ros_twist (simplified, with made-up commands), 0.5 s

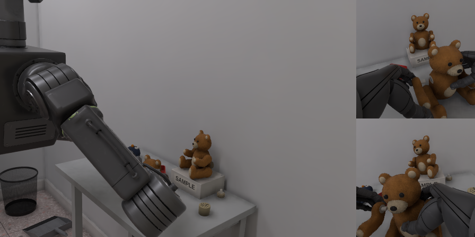R 434 -82 69, 12 81 -57, 99 -14 0, 50, tips 15 10 105, 18 73 105, 3 73 105, -10 71 102, -23 69 92. L 413 9 78, 2 -53 -85, -100 -5 1, 61, tips 13 -4 105, 18 -80 105, 3 -74 105, -10 -71 102, -23 -72 93. Base. Camera -191 -870 562, 66 71 -25, 74 -67 6

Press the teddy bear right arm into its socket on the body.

right_twist: {linear: {x: 0.000, y: 0.000, z: 0.000}, angular: {x: 0.00, y: 0.00, z: 0.00}}
right_gripper: {position: 0.035}
right_thumb: {thumb_x: 0.000, thumb_y: 0.000, thumb_z: 0.000}
right_index: {index_x: 0.000, index_y: 0.000, index_z: 0.000}
right_middle: {middle_x: 0.000, middle_y: 0.000, middle_z: 0.000}
right_ring: {ring_x: 0.000, ring_y: 0.000, ring_z: 0.000}
right_little: {little_x: 0.000, little_y: 0.000, little_z: 0.000}
left_twist: {linear: {x: 0.004, y: -0.032, z: -0.005}, angular: {x: 0.03, y: 0.06, z: 0.00}}
left_gripper: {position: 0.046}
left_thumb: {thumb_x: 0.000, thumb_y: 0.000, thumb_z: 0.000}
left_index: {index_x: 0.000, index_y: 0.000, index_z: 0.000}
left_middle: {middle_x: 0.000, middle_y: 0.000, middle_z: 0.000}
left_ring: {ring_x: 0.000, ring_y: 0.000, ring_z: 0.000}
left_little: {little_x: 0.000, little_y: 0.000, little_z: 0.000}
cmd_vel: {linear: {x: 0.000, y: 0.000}, angular: {z: 0.000}}
